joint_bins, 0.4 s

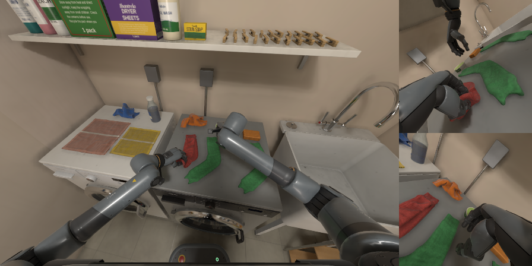R joints 31 36 -43 108 19 -79 54, 599 -108 958, 0 1 -100, 100 2 0, 37, tips 16 20 123, 26 74 125, 6 74 125, -15 74 121. L joints 2 43 -35 118 35 -35 0, 504 94 874, 23 -24 -94, -67 67 -33, 1, tips 18 -43 121, 25 -62 125, 6 -60 125, -13 -55 121. Torso joints 721. Base. Head 0 46. Camera 131 0 1477, 70 0 -72, 0 -100 0

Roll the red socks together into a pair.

128 128 128 128 128 128 128 100 128 128 128 128 128 128 128 128 128 128 128 128 158 121 121 128 123 66 155 0 128 128 128 128 129 128 128 128 128 128 129 128 128 128 128 128 128 128
